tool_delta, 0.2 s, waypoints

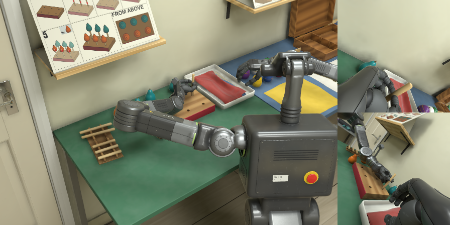R 333 956 1423, -50 87 4, -86 -50 8, 26, tips 15 26 125, 21 67 126, 4 68 125, -12 68 122, -27 69 109. L 116 984 1451, 82 10 56, 57 -12 -82, 0, tips 18 -35 106, 19 -55 108, 7 -45 63, -10 -43 56, -22 -42 51. Base. Camera 1083, 0 62 78, 100 0 0

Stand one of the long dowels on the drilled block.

R500501500501499499501t500500500i500501500m500500500r500500500l500500500 L495500500500499500500t500489495i503514489m500500499r500500500l500500499 B500500500
